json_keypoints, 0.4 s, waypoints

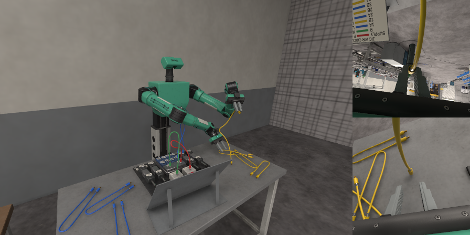R 582 176 97, 72 10 -69, 2 -99 -13, 32. L 725 109 454, 67 -40 -62, 51 86 0, 12. Base. Camera 1347 -788 706, -79 53 -29, 56 83 1
{"right": {"points": [495.7, 163.6, 180.2, 581.1, 202.1, 100.8, 582.1, 150.2, 94.0]}, "left": {"points": [644.4, 156.9, 528.6, 733.2, 122.5, 453.8, 716.6, 94.6, 453.9]}, "base": [0.0, 0.0, 0.000]}

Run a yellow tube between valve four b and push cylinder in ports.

{"right": {"points": [501.1, 164.7, 174.7, 586.5, 203.4, 95.3, 587.6, 151.5, 88.5]}, "left": {"points": [643.9, 156.7, 529.1, 729.5, 117.1, 454.2, 719.2, 99.9, 454.3]}, "base": [-0.1, 0.2, 0.000]}
